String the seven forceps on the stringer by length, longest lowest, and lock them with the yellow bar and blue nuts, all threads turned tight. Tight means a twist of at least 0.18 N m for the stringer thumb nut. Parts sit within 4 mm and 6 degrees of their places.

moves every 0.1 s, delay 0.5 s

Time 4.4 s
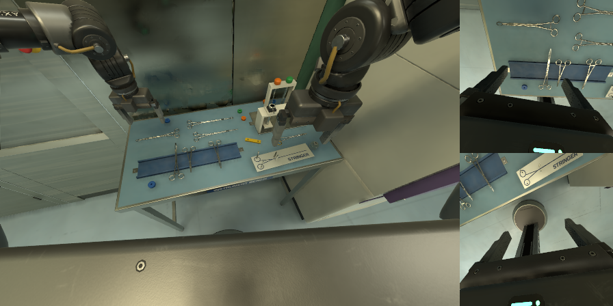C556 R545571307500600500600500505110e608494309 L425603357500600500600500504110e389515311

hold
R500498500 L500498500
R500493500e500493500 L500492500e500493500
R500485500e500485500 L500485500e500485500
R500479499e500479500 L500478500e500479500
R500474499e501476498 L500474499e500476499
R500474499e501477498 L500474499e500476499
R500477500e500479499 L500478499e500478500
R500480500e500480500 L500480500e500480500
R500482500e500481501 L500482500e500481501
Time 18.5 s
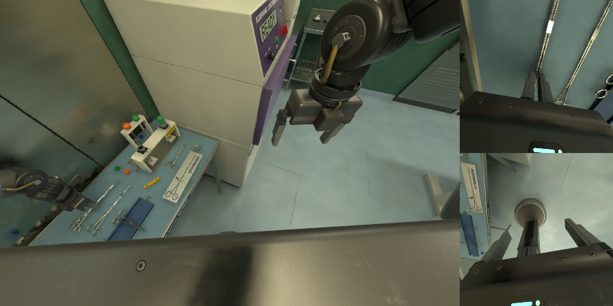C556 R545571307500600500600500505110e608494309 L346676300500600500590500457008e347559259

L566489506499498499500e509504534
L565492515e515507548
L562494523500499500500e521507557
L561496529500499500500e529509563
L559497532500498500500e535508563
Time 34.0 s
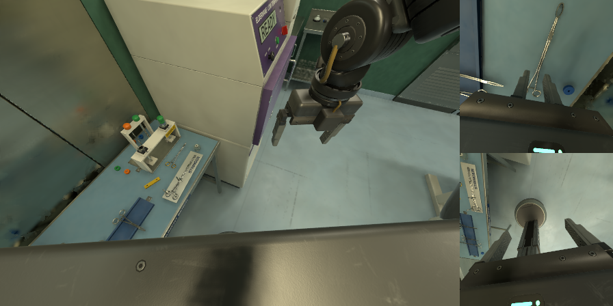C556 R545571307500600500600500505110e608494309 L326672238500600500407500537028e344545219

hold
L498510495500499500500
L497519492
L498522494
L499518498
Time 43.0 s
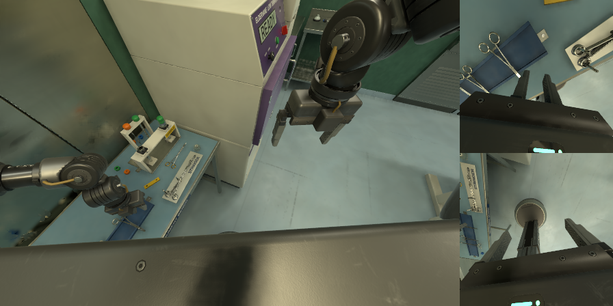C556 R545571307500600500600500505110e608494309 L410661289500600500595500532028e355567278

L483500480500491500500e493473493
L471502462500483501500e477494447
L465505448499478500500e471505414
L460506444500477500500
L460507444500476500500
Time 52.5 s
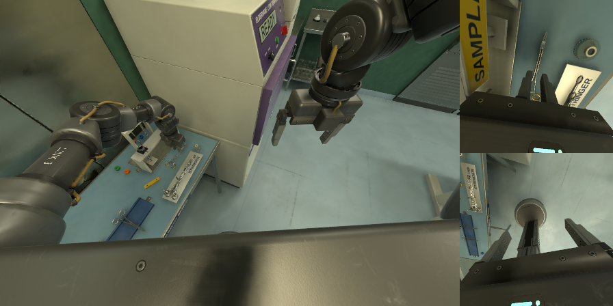C556 R545571307500600500600500505110e608494309 L431673374494600503592507463018e416571324

L501517504
L499510501
hold
L499500500
L500500500500500500482
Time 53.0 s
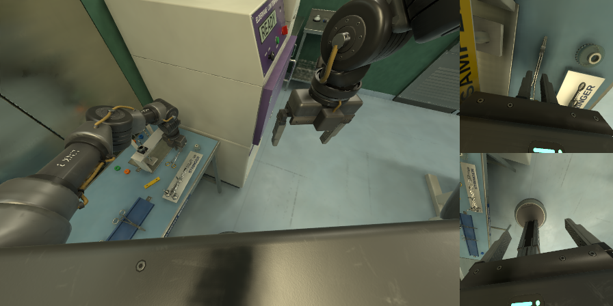C556 R545571307500600500600500505110e608494309 L432679377494600502592507463018e425577324

hold
hold
hold
hold
hold
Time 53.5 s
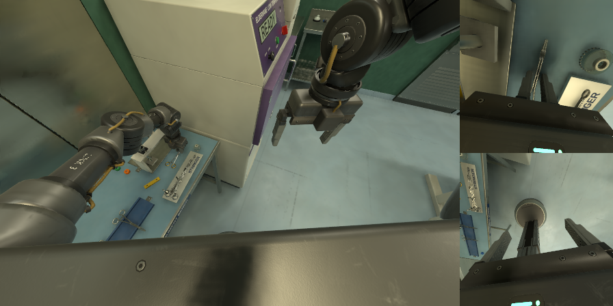C556 R545571307500600500600500505110e608494309 L432682377494600503592507463015e428580324

L500487499
L502474497
L505464487
L508462472
L510464459
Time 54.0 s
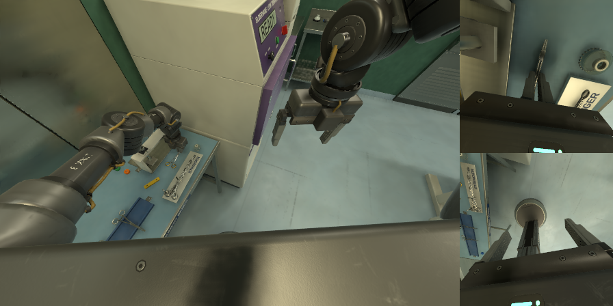C556 R545571307500600500600500505110e608494309 L432681377494600502592507463008e428580323

L512472448499499500500
L513481441e467490488
L514488441e476489491
L513496447e488491496
L510503457499499499500e494494498
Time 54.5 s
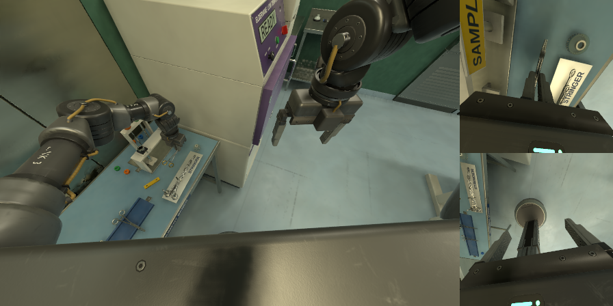C556 R545571307500600500600500505110e608494309 L435665367493600503592507463008e407567322

L506508470
L503510482
L502508491499500500500
L501504497
hold
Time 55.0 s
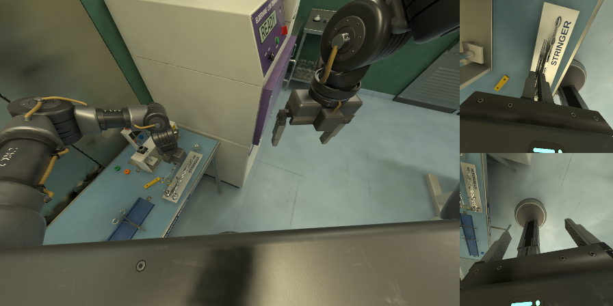C556 R545571307500600500600500505110e608494309 L441660339493600503593507464008e395563319

hold
hold
hold
L500502500
L501504500
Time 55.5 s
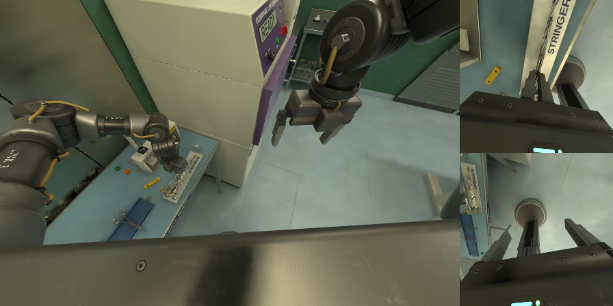C556 R545571307500600500600500505110e608494309 L442663334494600502593507464008e395565318

L501508500
L500511500
L500514499
L500516499
L500517500
L500514500
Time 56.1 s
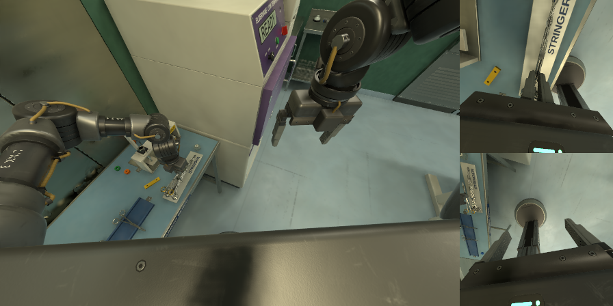C556 R545571307500600500600500505110e608494309 L442664334494600502593507464008e396566318

L500508500
hold
hold
L500500499500500500520
hold
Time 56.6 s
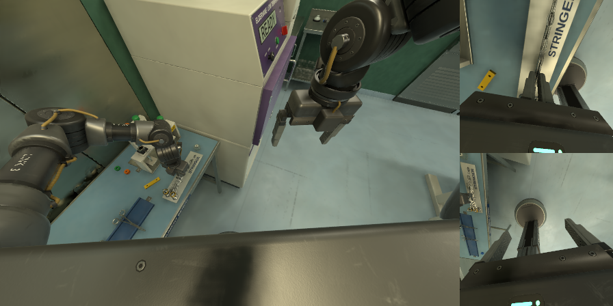C556 R545571307500600500600500505110e608494309 L442672334494600502593507464008e397572317

hold
hold
hold
hold
L500498500
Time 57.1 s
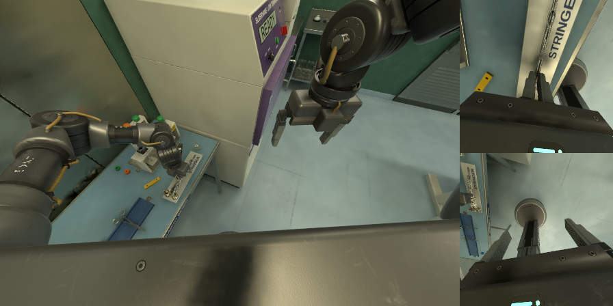C556 R545571307500600500600500505110e608494309 L442673334494600502593507464015e397572317

L500486500
L498473497500502500500
L488468484499513500500e480475496
L475473467498526500500e468476487
L466485455497536500500e458485477
L460496448497542499500e455493468
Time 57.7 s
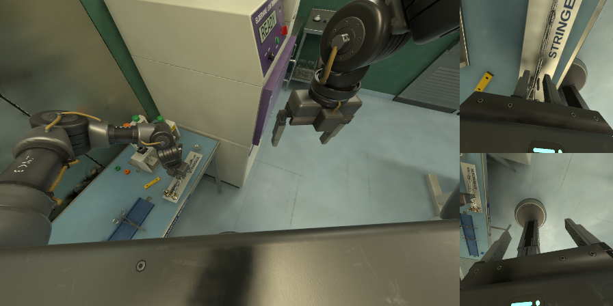C556 R545571307500600500600500505110e608494309 L442671334494600502593507464028e397571317

L459503446497544499500
L460505446497545499500
L460508446498545499500
L461510447498544499500
L462512449498542499500
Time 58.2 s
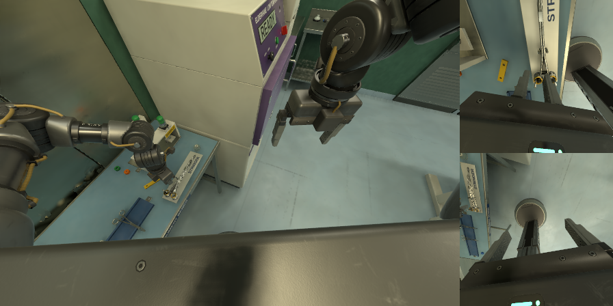C556 R545571307500600500600500505110e608494309 L428660317495600502564505424028e379562309

L466513454499538498500
L474514466499528499500
L484514478500518500500
L493509491500509500500
hold
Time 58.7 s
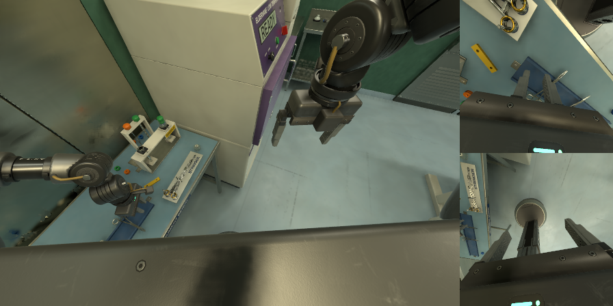C556 R545571307500600500600500505110e608494309 L407665289499600500489500401028e356563280

hold
hold
L506510498e504505510
L511519497
L508521498500501500500
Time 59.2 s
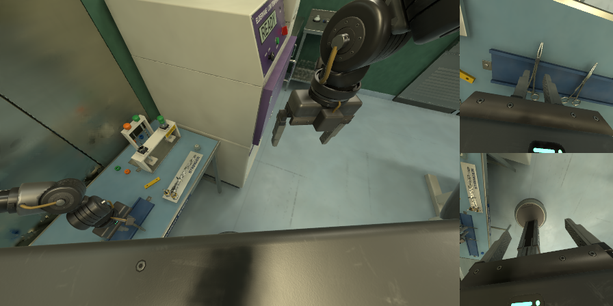C556 R545571307500600500600500505110e608494309 L399670278500600500461500408028e350564266

L504518500
L501510500
hold
hold
L500500500500500500472
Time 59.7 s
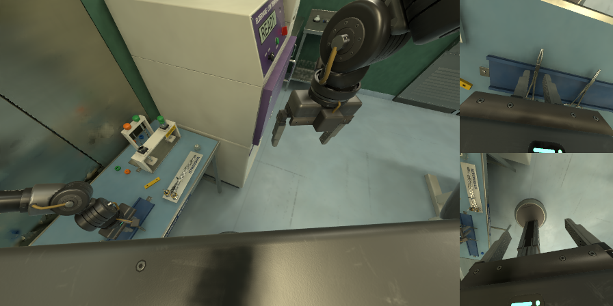C556 R545571307500600500600500505110e608494309 L402678277500600500460500408028e352568270

hold
hold
hold
hold
hold
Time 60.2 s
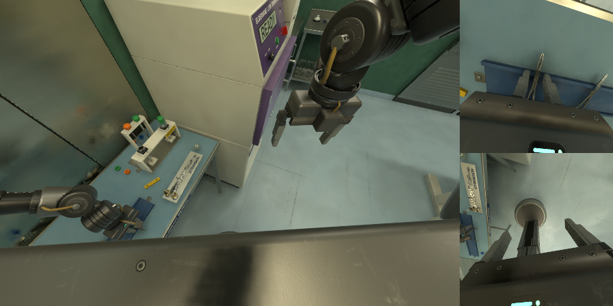C556 R545571307500600500600500505110e608494310 L402679278500600500460500408028e353570271

hold
hold
hold
L500487500
L502475502500498500500
